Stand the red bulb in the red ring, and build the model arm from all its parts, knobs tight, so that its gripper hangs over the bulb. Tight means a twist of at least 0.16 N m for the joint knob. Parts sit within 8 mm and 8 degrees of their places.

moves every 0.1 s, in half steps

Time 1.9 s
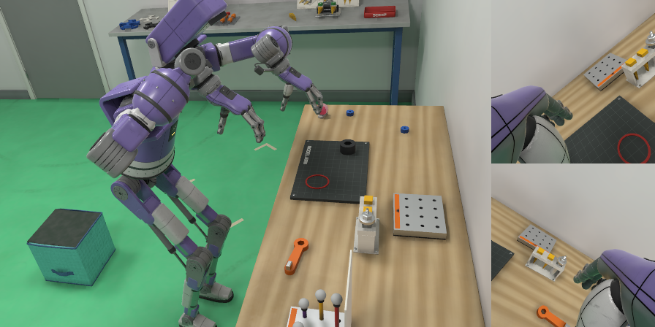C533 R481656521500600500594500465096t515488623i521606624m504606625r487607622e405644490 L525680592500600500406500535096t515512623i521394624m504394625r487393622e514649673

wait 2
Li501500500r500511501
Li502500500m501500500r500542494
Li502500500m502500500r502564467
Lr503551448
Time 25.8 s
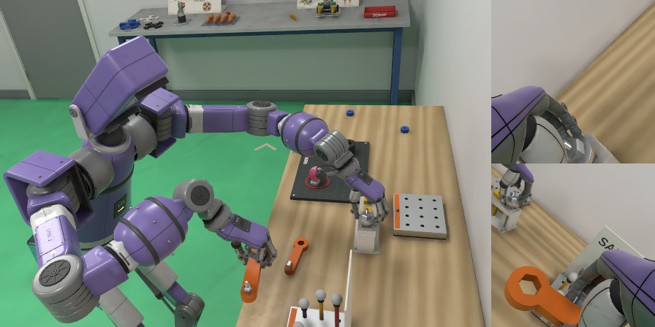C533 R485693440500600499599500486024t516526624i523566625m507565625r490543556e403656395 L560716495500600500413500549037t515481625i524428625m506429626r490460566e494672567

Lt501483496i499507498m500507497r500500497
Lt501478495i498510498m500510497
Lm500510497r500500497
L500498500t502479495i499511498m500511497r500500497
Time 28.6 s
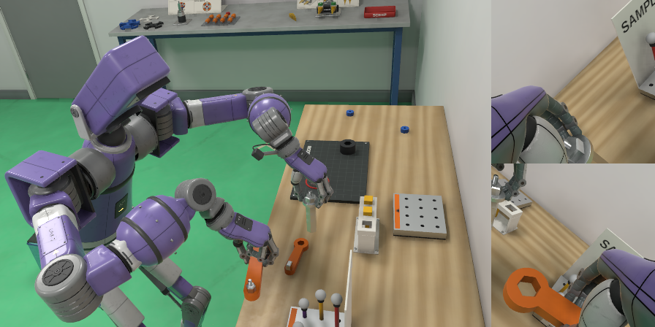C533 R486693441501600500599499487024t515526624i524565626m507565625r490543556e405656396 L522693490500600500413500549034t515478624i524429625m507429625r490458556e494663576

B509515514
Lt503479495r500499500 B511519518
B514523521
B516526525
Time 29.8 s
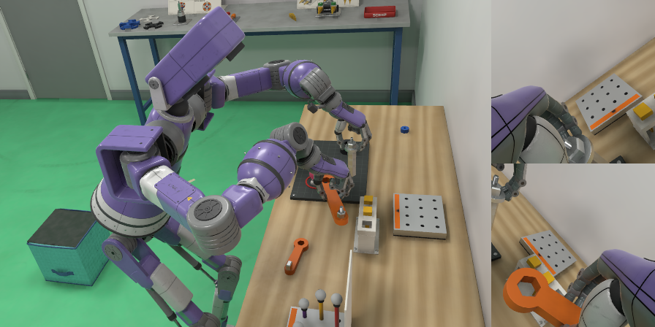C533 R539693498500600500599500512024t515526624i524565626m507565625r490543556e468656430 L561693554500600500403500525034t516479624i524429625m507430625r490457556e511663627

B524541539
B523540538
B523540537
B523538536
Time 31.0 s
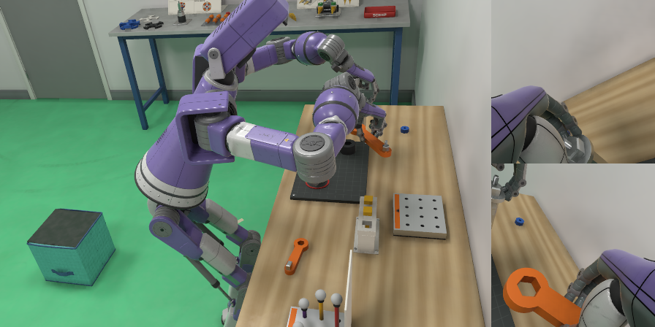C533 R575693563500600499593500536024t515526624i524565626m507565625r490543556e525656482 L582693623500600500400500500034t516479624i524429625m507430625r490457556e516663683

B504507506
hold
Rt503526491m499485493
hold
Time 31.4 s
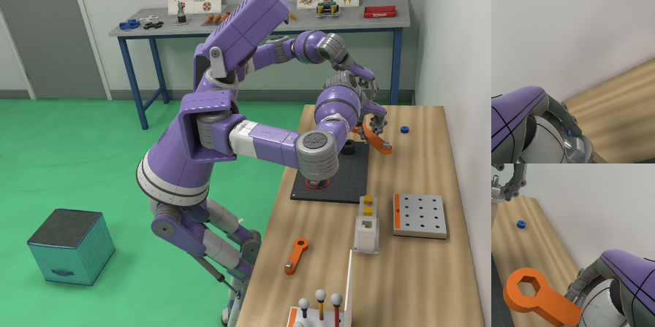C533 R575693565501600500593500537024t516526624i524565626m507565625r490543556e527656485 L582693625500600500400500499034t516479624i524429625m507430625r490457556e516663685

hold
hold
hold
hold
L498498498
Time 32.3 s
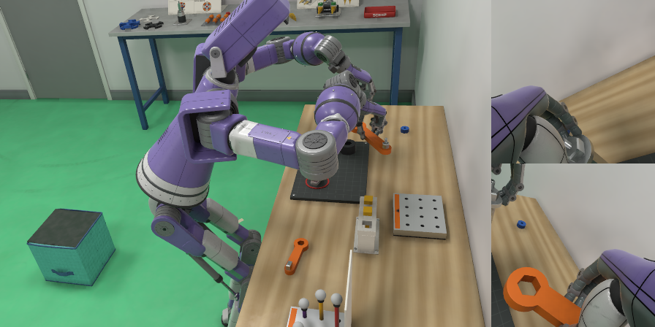C533 R575693565501600500593500537024t516526624i524565626m507565625r490543556e527656485 L579694621500600500400500499034t516479624i524429625m507430625r490457556e516664685

L457534459
L475538474500498502500
L488528487
hold
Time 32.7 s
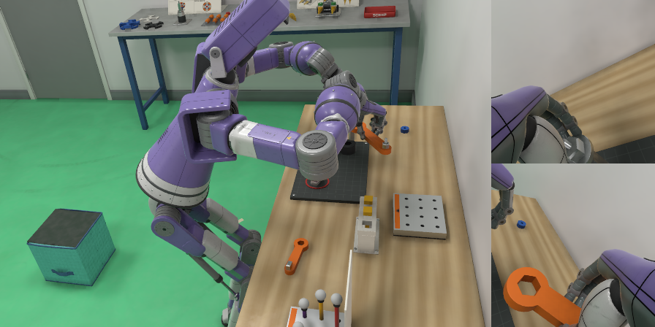C533 R575693565501600500593500537024t516526624i524565626m507565625r490543556e527656485 L572701615500600500400500498034t516479624i524429625m507430625r490457556e517668683

Rt501526491
hold
L498498502
L489500504
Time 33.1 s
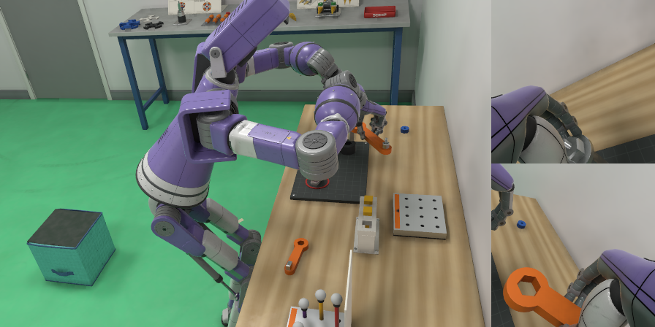C533 R575693565501600500593500537024t516526624i524565626m507565625r490543556e527656485 L572701615500600500400500498034t516479624i524429625m507430625r490457556e517668683

L480504506500502498500
L480510506
L485516505
L491516502
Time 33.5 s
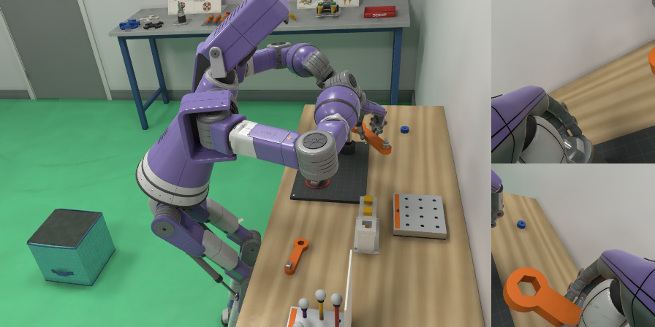C533 R575693565501600500593500537024t516526624i524565626m507565625r490543556e527656485 L569703616501600500400501499034t516479624i524429625m507430625r490457556e515669685

L498516502
L500514500
L500512500
L500506500
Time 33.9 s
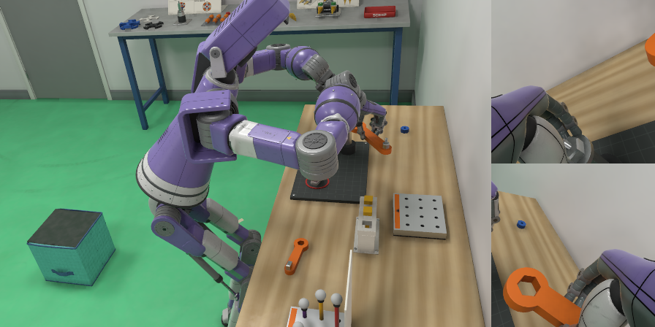C533 R575693565501600500593500537024t516526624i524565626m507565625r490543556e527656485 L568707616500600500400500499034t516479624i524429625m507430625r490457556e514670685

L500502500
hold
hold
L500508500
L500518500
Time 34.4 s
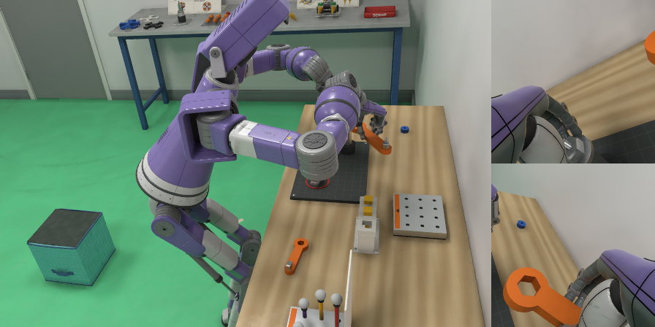C533 R575693565501600500593500537024t516526624i524565626m507565625r490543556e527656485 L568707616500600500400500499034t516479624i524429625m507430625r490457556e514671685

L500524500e495504505
L500524500
L500522500
L500520500
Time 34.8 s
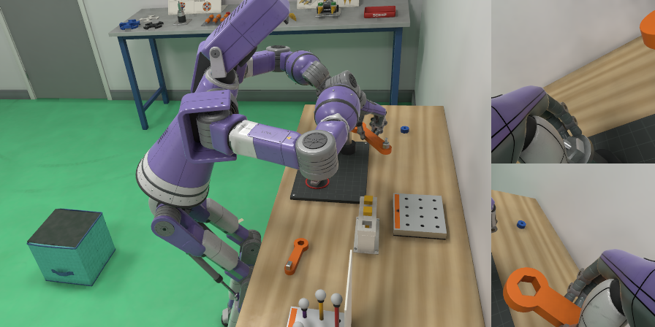C533 R575693565501600500593500537024t516526624i524565626m507565625r490543556e527656485 L568713616500600500400500499034t516479624i524429625m507430625r490457556e513672686

L500512500
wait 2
Lt500489498i499506499m500505498
Lt500501500i500501500m500501500
Li500499500m500499500
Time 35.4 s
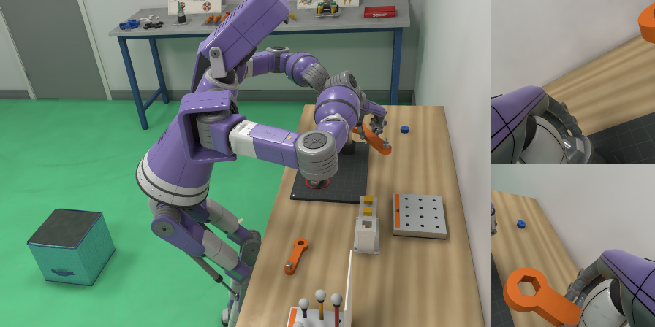C533 R575693565501600500593500537024t516526624i524565626m507565625r490543556e527656485 L568714616500600500400500499036t516480624i524429625m507429625r490457556e513673686

Lt500501500i500498500m500498500
Lt500501500i500497500m500497500
Lt500502500i500497500m500497500
Lt500508500i500492500m500491500r500501504
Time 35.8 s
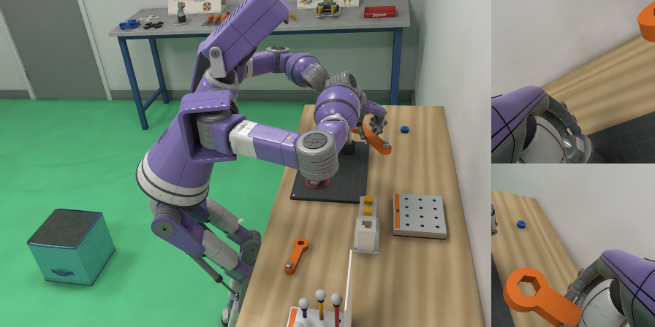C533 R575693565501600500593500537024t516526624i524565626m507565625r490543556e527656485 L568714616500600500400500499041t516482624i524426625m507426625r490457556e513673686

Lt499507500r500502506
Lr500503507
Lr500501505
L500496500r500500504
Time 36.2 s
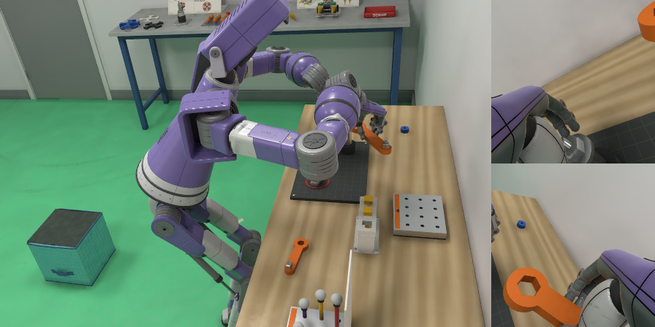C533 R575693565501600500593500537024t516526624i524565626m507565625r490543556e527656485 L568714616500600500400500499055t515488625i524419625m507418625r490460563e513673686

L500484500
L500468500
L500450500t500499500
R500500502 L500440502t500497500i499503500m500503500
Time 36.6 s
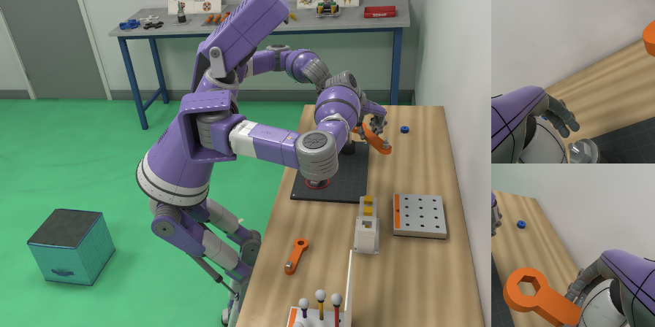C533 R575693565501600500593500537024t516526624i524565626m507565625r490543556e527656485 L568710616500600500400500499055t515489624i524419625m507418625r490459566e514671686

R498498510500506500500t500526491i499489496 L504446519t500495500i499505500m500505500
R494498519500512500500 L510458541t500495500
R488498538500522500500 L519474575i500501500m500501500
R485498556500532500500 L526490603t500490499i500504500m500505499r500500499e435480550
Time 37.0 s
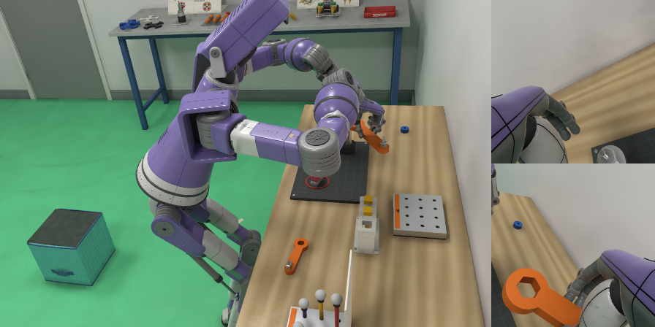C533 R574693568500600500596500529024t515526624i524565625m507565625r490543556e529655489 L570699624500600500400500499046t515484625i523423625m507423625r490459566e510666690

R480500580500546500500 L530504622t500499500i500501500m500501500r500501500e424480552
R477502591500554500500 L530512622
R475512595502554500500t503526491i498490497 L530524622i500498500r500500501
R477520585502548500500e530494622 L529532618
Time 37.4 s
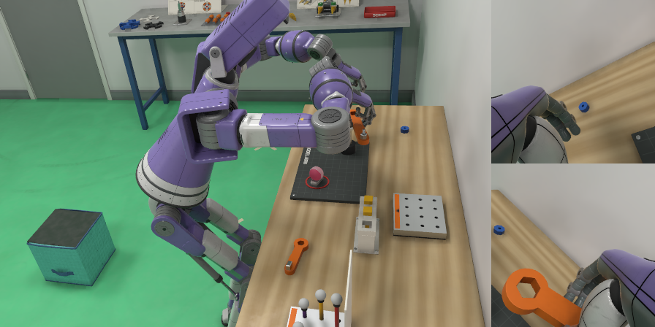C533 R570694586500600501600500494024t515526624i524565625m507565625r490543556e539653511 L577701649500600500400500499043t515482624i523424625m507424625r490460566e496663699

R484530560500536500500e516482591 L527548610
R491530533500520500500e506480550 L524556595
R498520512500508500500e501486516 L516556564
R500508502e500498508 L507548534
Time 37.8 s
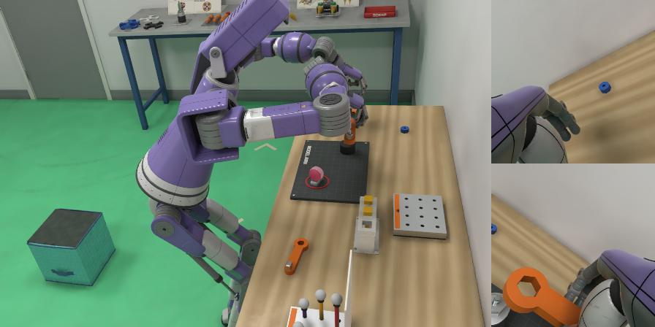C533 R567699595500600501597500477024t515526624i524565625m507565625r490543556e542651524 L581712669500600500400500499044t515483625i523423625m507424625r490460566e489664701

L503528513
hold
L500500500
hold
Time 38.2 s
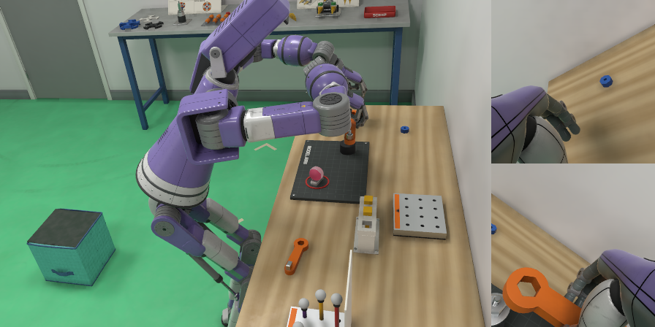C533 R568699594500600501597500477024t515526624i524565625m507565625r490543556e542651524 L582715671500600500400500499044t515483625i523423625m507424625r490460566e489665701

hold
hold
R496502509e500492510
R490504520500502502500e501488525
R488508528498502502500e501482537
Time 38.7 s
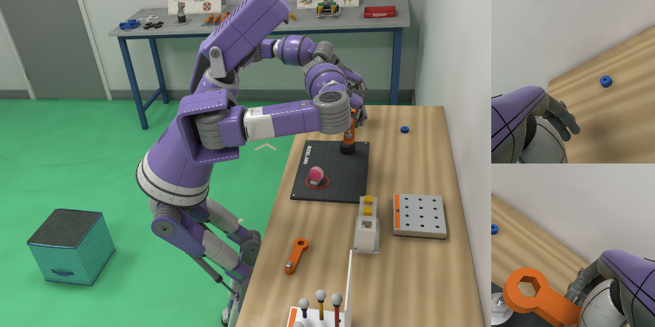C533 R567700596500600501597500476024t515526624i524565625m507565625r490543556e542649526 L582715670500600500400500499044t515483625i523423625m507424625r490460566e489665701

R488514528495502503500e500488539
R492518521
R494524511
R497524504
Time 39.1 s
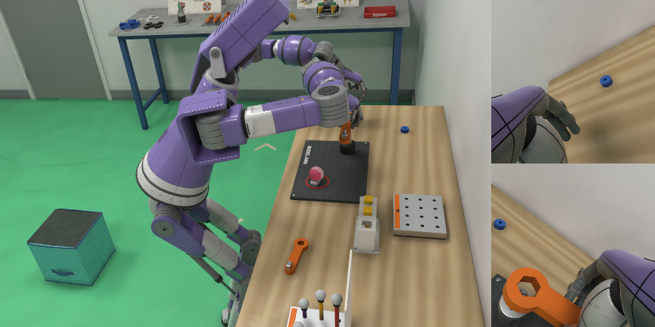C533 R565704601498600498597501475024t515526624i524565625m507565625r490543556e542649532 L582715670500600500400500499044t515483625i523423625m507424625r490460566e489665701

R500516502
R500512502
R500512500
R500514500
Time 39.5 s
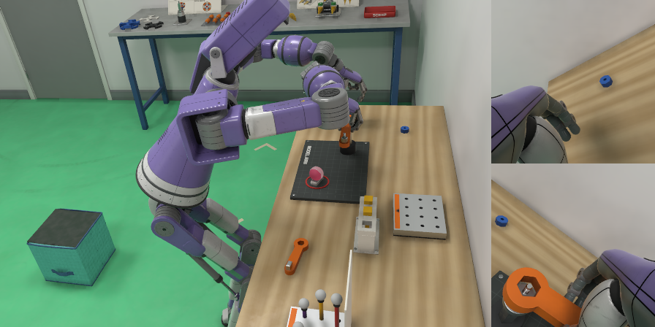C533 R565707601498600499597501476024t515526624i524565625m507565625r490543556e542651532 L582716670500600500400500499044t515483625i523423625m507424625r490460566e489665701

R500516500
R500516500
R500516500
hold
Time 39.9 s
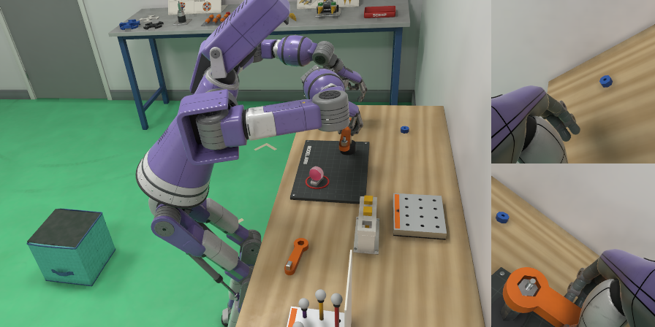C533 R565710601498600499597501475024t515526624i524565625m507565625r490543556e542653532 L582716670500600500400500499044t515483625i523423625m507424625r490460566e489665701

hold
hold
Rt501513497i499495499m499492497
Rt499500500i500499500m500499500
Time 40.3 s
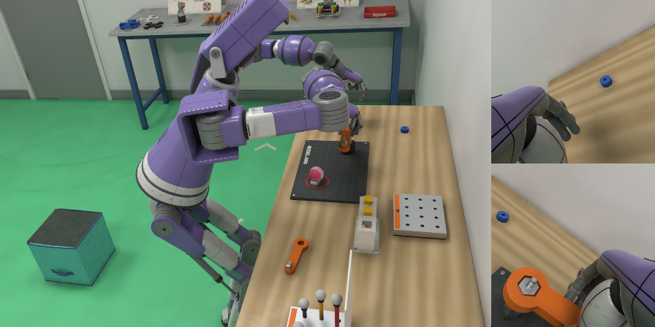C533 R565711601498600499597501476025t516525624i524565625m507565625r490543556e542653533 L582715670500600500400500499044t515483625i523423625m507424625r490460566e489665701

Rt500499500i500501500m500501500
Rt500499500i500502500m500502500
Rt500499500i500502500m500502500
Rt500498500i500503500m500503500
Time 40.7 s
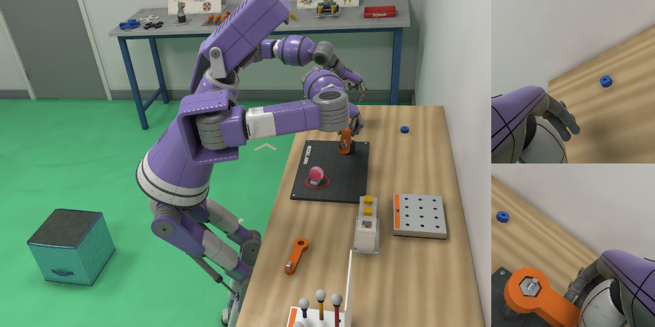C533 R565711601498600499597501476030t515523625i524568625m507568625r490543556e542653533 L582715670500600500400500499044t515483625i523423625m507424625r490460566e489665701

Rt500493500i500508500m500508500r500499504
Rt500495500r500499505
Rr500499505
Rr500499505
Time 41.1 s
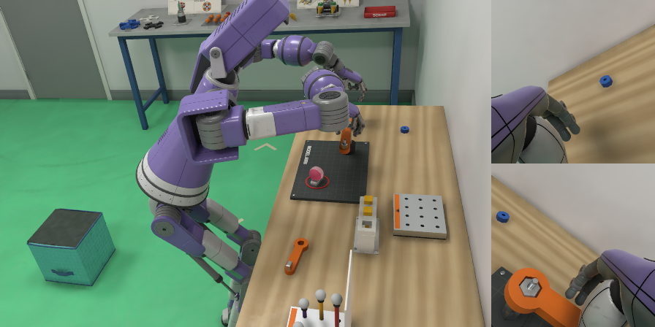C533 R565711601498600499597501476042t515518625i524575626m507575625r490541561e542653533 L582715670500600500400500499044t515483625i523423625m507424625r490460566e489665701

R500496500r500499505 L500500502
R500484500 L500502510500502500500
R500466498t500499500i500502500m499501500 L502504521
R500442488 L502508539500506500500
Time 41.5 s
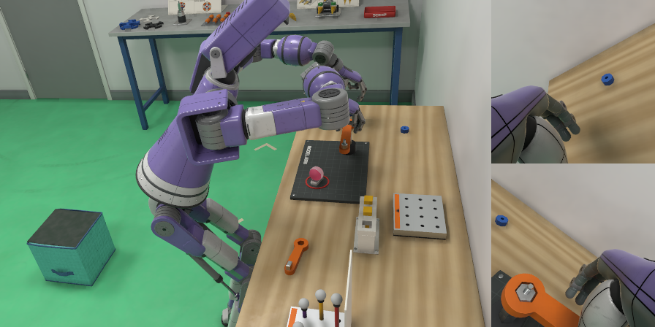C533 R565706601498600499597501476044t515517625i524576626m506576625r490540566e542651532 L582716673500600500400500500044t515483625i523423625m507424625r490460566e488665701

R502424472 L503514554500508500500
R504418440m500501500e488432438 L505526566500510500500
R504424409e479434412 L505538566500510498500
R507442385500500500500e472458386 L502544549
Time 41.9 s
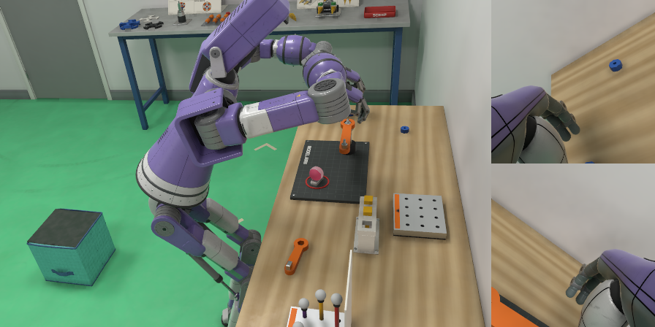C533 R565691590499600499597501476045t515517625i524577625m506577626r490540566e539639520 L583721685501600500400501506044t515483625i523423625m507424625r490460566e486665702

R507460377e466486377 L501540527500504500500
R507476373500498500500e456496377 L502522509
R508492371e445506377 L500510502
R508506369
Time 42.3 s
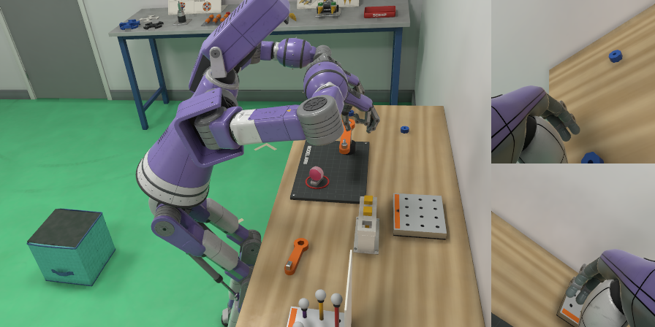C533 R567686560499600499597500477045t515517625i524577625m506577626r490540566e530638495 L583727688500600500400501508044t515483625i523423625m507424625r490460566e486666702

R507522373500500500500
R507540385
R505558403500498500500
R504560438
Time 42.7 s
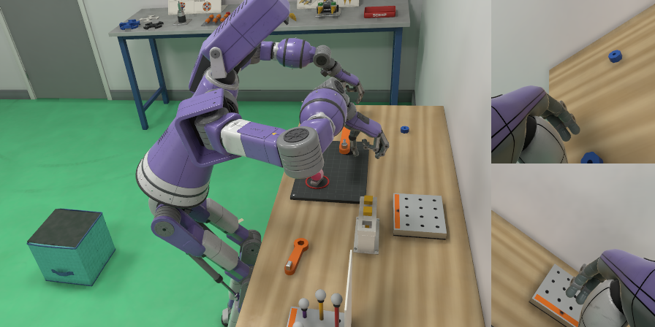C533 R568695538500600500597500478045t515517625i524577625m506577626r490540566e516646474 L583726688501600500400501508044t515483625i523423625m507424625r490460566e486667702

R502554468
R502534490
hold
hold
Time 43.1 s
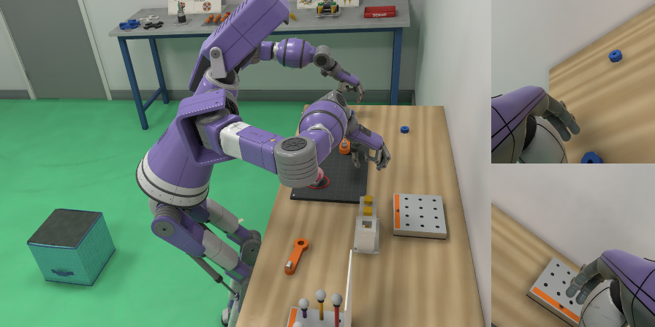C533 R569701535500600500597500478045t515517625i524577625m506577626r490540566e514650471 L583726688501600500400501508044t515483625i523423625m507424625r490460566e486667702

hold
L502512502
L503526505500498500500
L503542505
L503550505t500496500i500503500m500503500
